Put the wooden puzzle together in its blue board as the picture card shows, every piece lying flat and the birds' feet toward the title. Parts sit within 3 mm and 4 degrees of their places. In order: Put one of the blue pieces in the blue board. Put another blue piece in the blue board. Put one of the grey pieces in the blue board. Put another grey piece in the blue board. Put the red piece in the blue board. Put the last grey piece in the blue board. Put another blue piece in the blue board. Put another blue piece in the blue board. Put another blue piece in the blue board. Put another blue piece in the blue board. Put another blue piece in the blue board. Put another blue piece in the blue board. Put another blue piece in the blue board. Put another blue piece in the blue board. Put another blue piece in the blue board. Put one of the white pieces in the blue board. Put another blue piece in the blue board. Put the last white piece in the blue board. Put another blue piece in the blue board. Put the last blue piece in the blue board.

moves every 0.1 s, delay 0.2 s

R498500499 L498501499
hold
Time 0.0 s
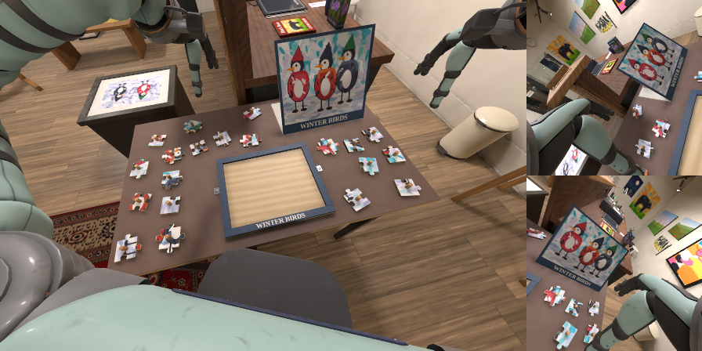C560 R573553326500600501518499598081t513490603i518589604m503590605e618526254 L466553339499600501483501402080t513510603i518411604m503410605e387532298

Li501500500
Lm501500500
Li502500500m502500500
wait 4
L496502499500501500500i500501500
L493507496500505500500t500494501i500509501m500506500
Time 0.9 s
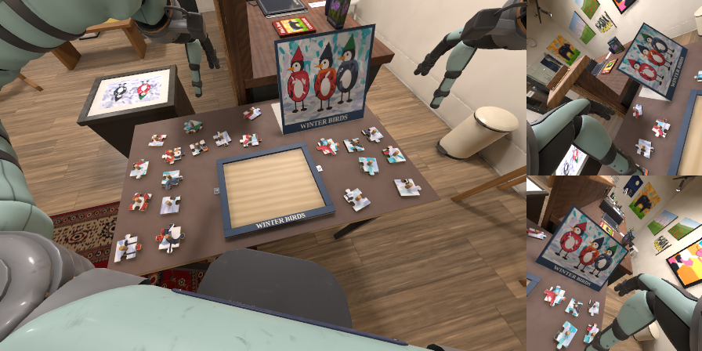C560 R573553326500600500518500598081t513490603i518589604m503590605e618526253 L466553339499600501483501402080t513510603i520411604m505411605e387532298

L488514492500510499500t500489501i500514501m500512500
L480523486500517499500t500488501i500513500m500512500
L473531480499523500500t500488500i500512500m500512500
L468537476498527500500t500489500i500512500m500512500
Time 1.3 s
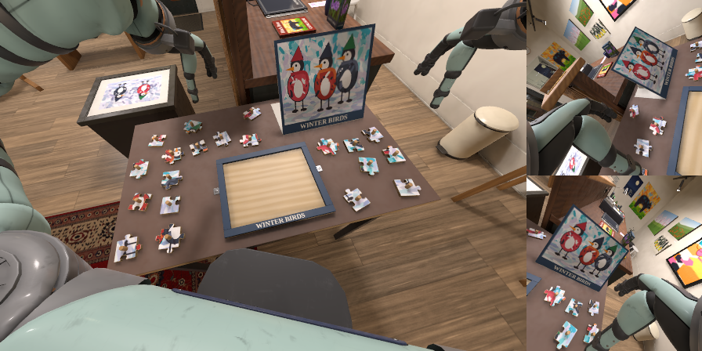C560 R573553326500600500518500598081t513490603i518589604m503590605e617526253 L463557336499600501471501404069t513502605i520423605m505419605e383534295

L465540474498530499500t500488500i500512500m500512500
L465540472498531499500t500488500i500507500m500512500e477499457
L465539471498531500500t500490500i500505500m500505500e485488461
L466537471498530501500t500497500i500503500m500505500e499457467
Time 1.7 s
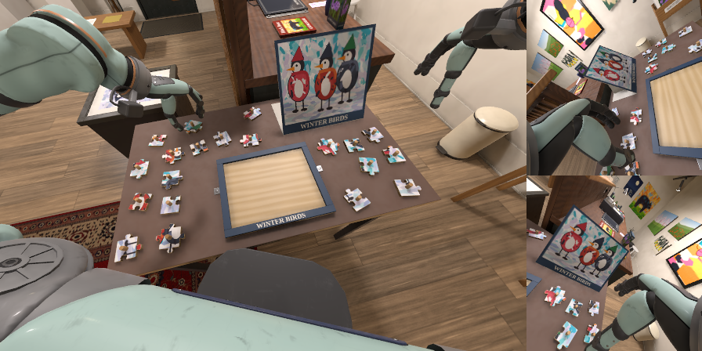C560 R573553326500600500518500598081t513490603i518589604m503590605e618526254 L451572326499600501434500425040t513488605i520437605m505434605e369538275

L468535472498528500500t500497500m500503500e513442480
L467535473499528499500t500497499i500502499m500503499e512464491
L466535473500530499500t500499500i500501500m500501500e503492497
L465537472500532499500t500497500i500501500m500502500e497506500
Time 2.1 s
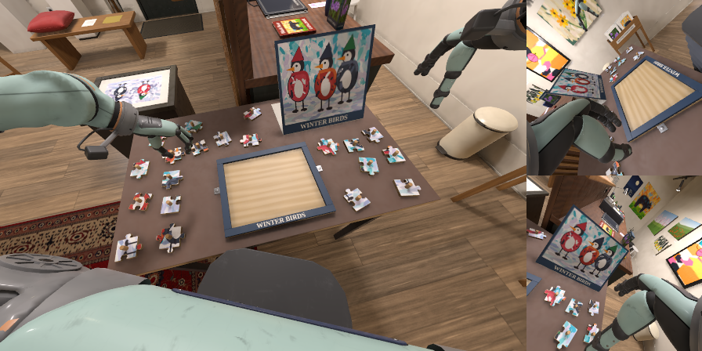C560 R573554326500600500518500598081t513490603i518589604m503590605e617527254 L437591314499600500406499466027t513481605i520441605m505441605e368517259

L465538471499532499500t500493498i500503499m500504499
L468536472499530500500t499500500i500499500m501500500
L472533475499527501500t500502500m500499500
L479526480499521501500i500498501
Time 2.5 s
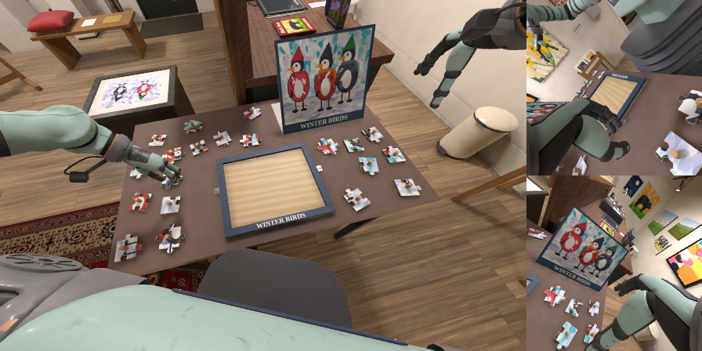C560 R573553326500600500518500598081t513490603i518589604m503590605e618527254 L426605304501600500400501506021t513477604i520443604m505443605e367520259

L485518486500515501500
L491510492500508500500
L495504496499503500500
hold
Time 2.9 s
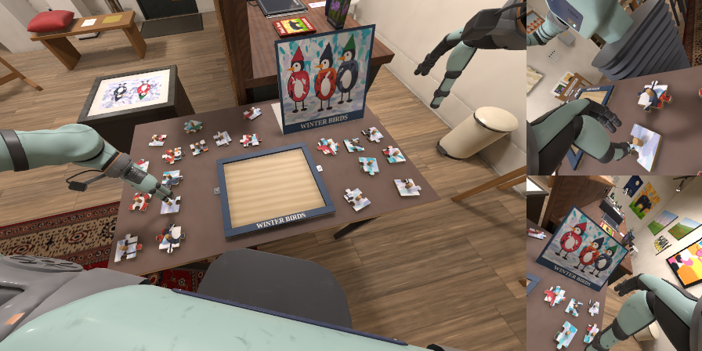C560 R573553326500600500518500598081t513490603i518589604m503590605e618527254 L419615298500600500405500533026t513480604i520441605m505442605e365528260

hold
hold
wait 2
L496501498
hold
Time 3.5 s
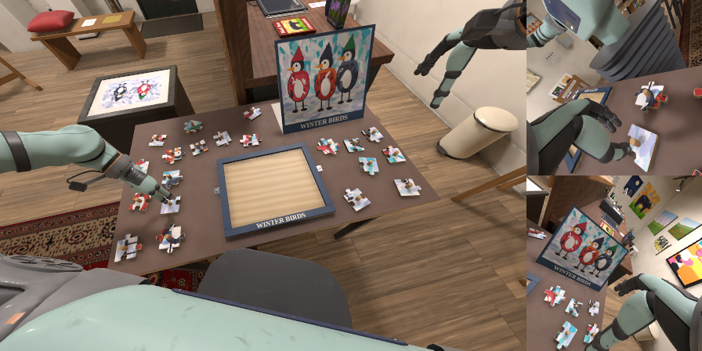C560 R573553326500600500518500598081t513490603i518589604m503590605e618527254 L419615297500600500406500534026t513480604i520441605m505442605e364529260

hold
L498516499
L498529500
L498527500
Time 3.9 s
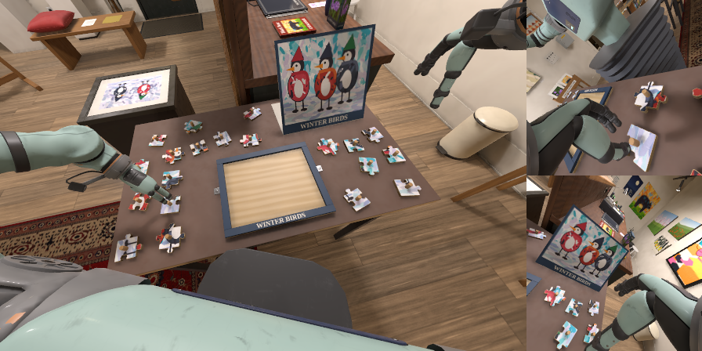C560 R573553326500600500518500598081t513490603i518589604m503590605e618527254 L418616297500600500406500534026t513480604i520441605m505442605e364529260

L498519500501500500500
L499510499
hold
L498501498
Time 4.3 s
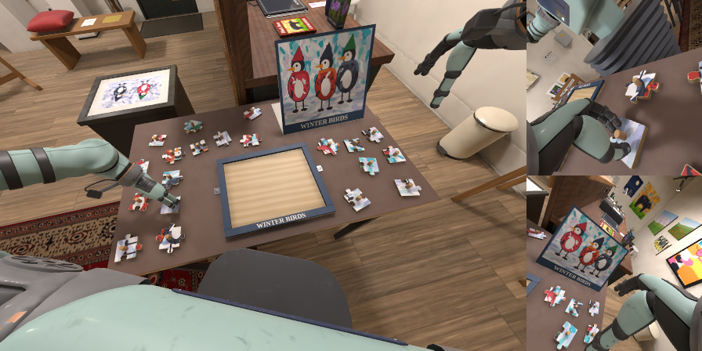C560 R573553326500600500518500598081t513490603i518589604m503590605e618527254 L419626297500600500406500534026t513480604i520441605m505442605e362540260

L497501499
Lt500498500i500503500m500502500
Lt500496500i500506500m500504500
Lm500504500
L498501499t500496500i500506499m500504500
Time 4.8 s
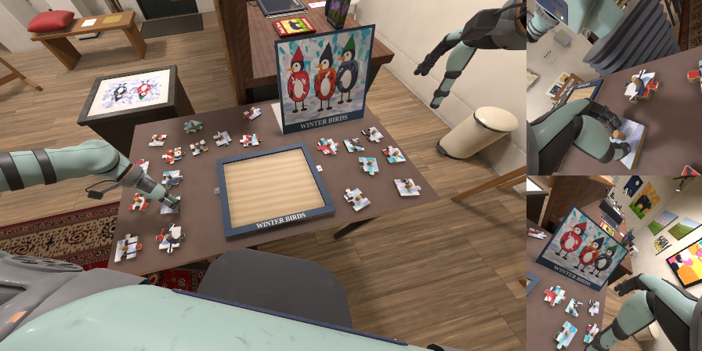C560 R573553326500600500518500598081t513490603i518589604m503590605e618527254 L418626297500600500406500534025t513480604i520442606m505442605e362541260

Li500506499m500504500
Lt500497500i500505500m500504500
Lt500497500i500504500m500504500
Lt500497500i500504500m500504500
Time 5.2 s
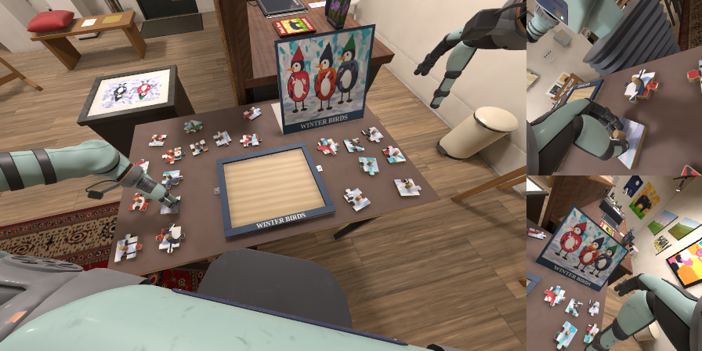C560 R573553326500600500518500598081t513490603i518589604m503590605e618527254 L418626297500600500406500534014t513475604i520449605m505447605e362541260

Lt500496500i500505500m500504500
Lt500496500m500505500
Lt500499500i500501500m500501500
Lt500495499i499501499m500501499
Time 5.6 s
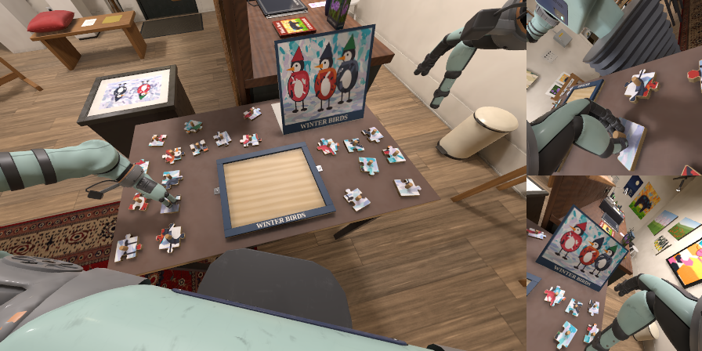C560 R573553326500600500518500598081t513490603i518589604m503590605e618527254 L418626297500600500406500534007t513472604i520454605m505452605e362541260

Lt501491497i499503498m500503498
Lt501490497i499504498
Lt501490497i499506498m500505498
hold
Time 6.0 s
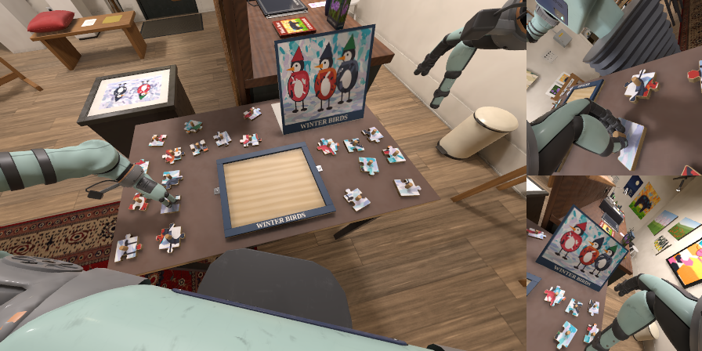C560 R573553326500600500518500598081t513490603i518589604m503590605e618527254 L418626297500600500406500534005t513471604i520455605m505452605e362541260

hold
L498500499
L498498499
L498493499
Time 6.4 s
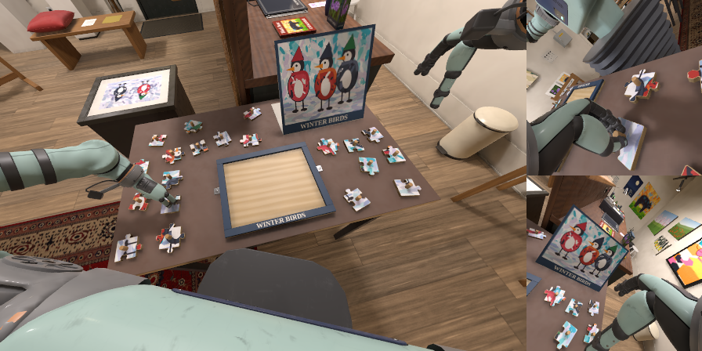C560 R573553326500600500518500598081t513490603i518589604m503590605e618527254 L418626297500600500406500534004t513471604i520456605m506453605e362541260

L499487500
L505480503500497500500
L513476507500493500500
L525480512500487500500
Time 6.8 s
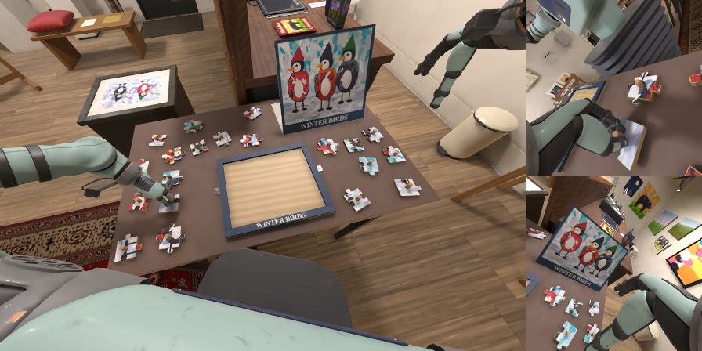C560 R573553326500600500518500598081t513490603i518589604m503590605e618527254 L419623298500600500406500534004t513471604i520456605m506453605e363538260

L536487516499482499500
L544494519500480499500
L549499519500478499500
L553501516500477499500
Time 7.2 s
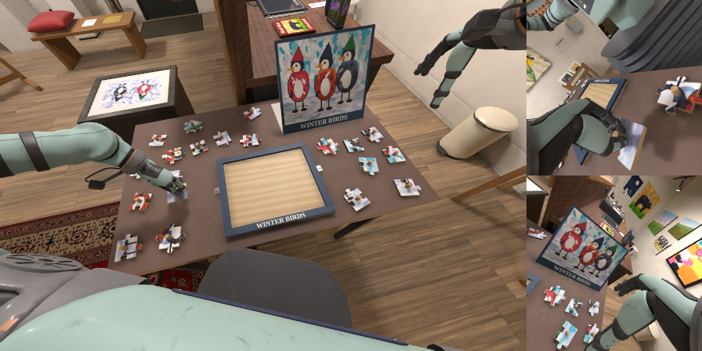C560 R573553326500600500518500598081t513490603i518589604m503590605e618527254 L430614303499600500401499516004t513471604i520456605m506453605e363537262

L554501513501477499500
L555500510501477499500
L555500508501477499500
L556500505501476499500
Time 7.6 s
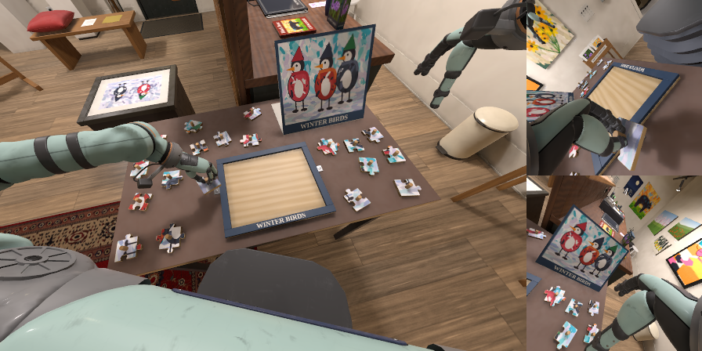C560 R573553326500600500518500598081t513490603i518589604m503590605e618527254 L454614311499600499402499482004t513471604i520456605m506453605e367553273

L556500501501476499500i499504499m499506497
L556500498501476499500e570547544
L556501494501477500500
L556501490501477500500
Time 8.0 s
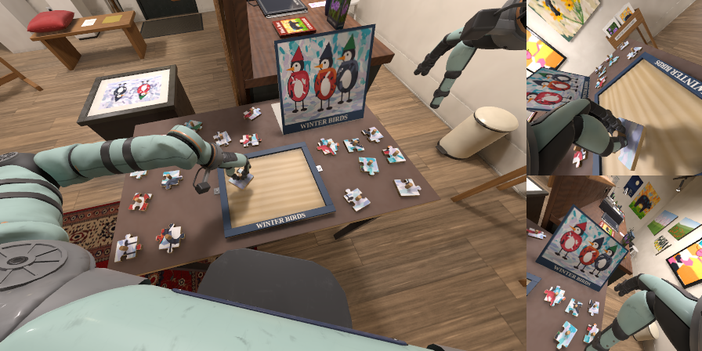C560 R573553326500600500518500598081t513490603i518589604m503590605e618527254 L479614313500600499414499449004t513471604i521456605m506453605e383572290

L555500487501477500500
L554500484501477500500
L552501482501477500500
L547501480501479499500
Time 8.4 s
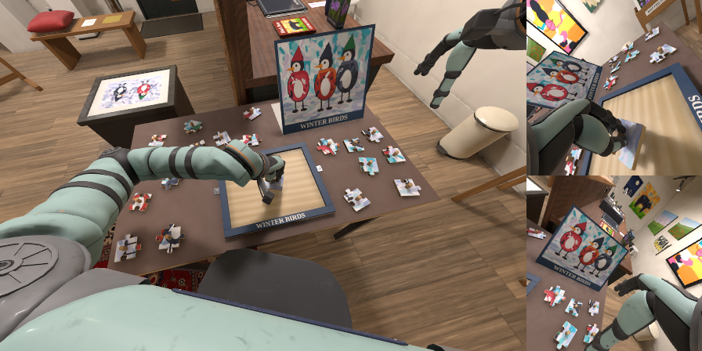C560 R573553326500600500518500598081t513490603i518589604m503590605e617526254 L504614309500600499437499422003t513470604i521456605m505453605e413585303

L541501480501482499500e576502492
L529504485501487500500e559492495
L517507491500492500500e540492495
L507514496500495499500e524500493
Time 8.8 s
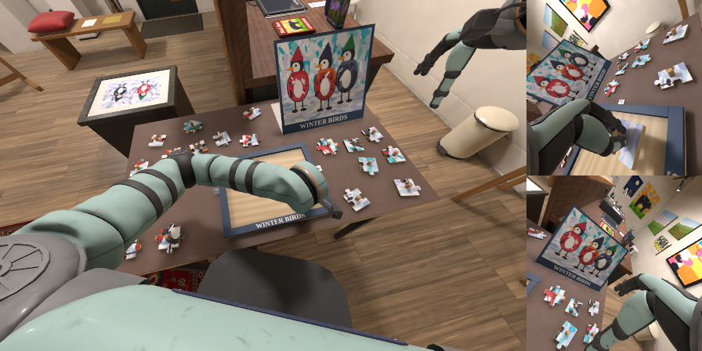C560 R573553326500600500518500598081t513490603i518589604m503590605e617526254 L526614302500600500465500406003t513470604i521456605m505453605e445589303

L500518499
L498513500
hold
hold
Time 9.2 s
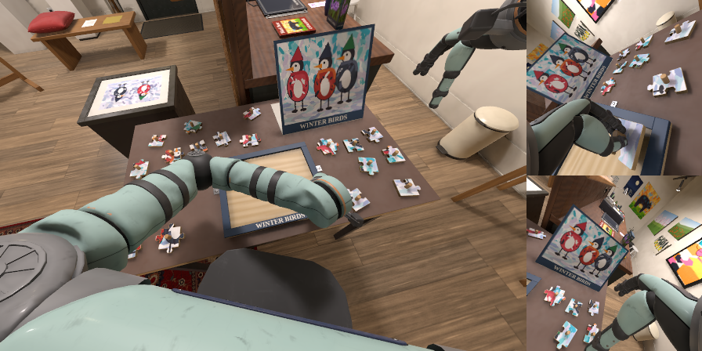C560 R573553326500600500518500598081t513490603i518589604m503590605e617526254 L531619299500600500473500404003t513470604i521456605m505453605e451589302

hold
L499502499501503499500
L499505499501506498500
L498505499
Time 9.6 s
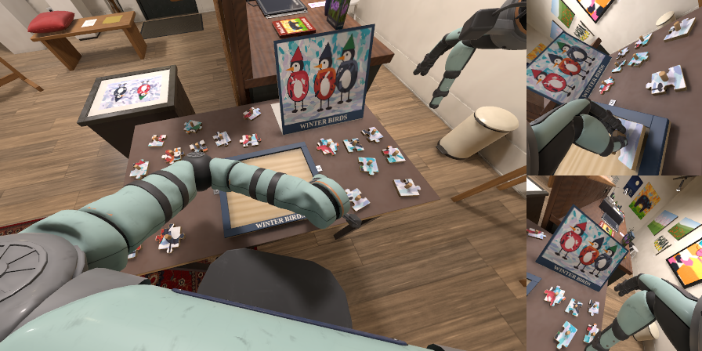C560 R573553326500600500518499598081t513490603i518589604m503590605e617526254 L531621299500600500472500404003t513470604i521456605m505453605e451589302

L498504500
L499504499500501500500
L499505499
L498505500
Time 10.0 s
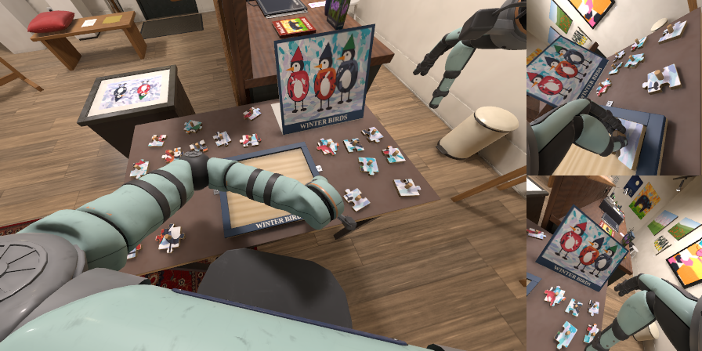C560 R573553326500600500518500598081t513490603i518589604m503590605e617526254 L531622299501600501468501405003t513470604i521456605m505453605e449589302

L498505500
hold
L499502499
L499501499
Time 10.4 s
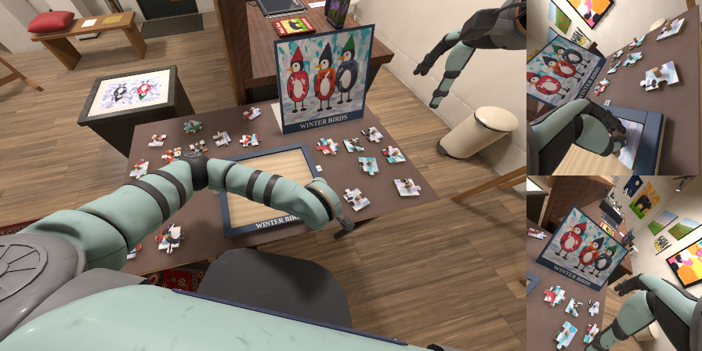C560 R573553326500600500518500598081t513490603i518589604m503590605e617526254 L531624299501600501467501406003t513470604i521456605m505453605e449590302

hold
Lt500493498i499503499m500504499
Lt500498499i499501499m500501499
Lt500501500i500499500m500499500
Lt500501500i500499500m500499500
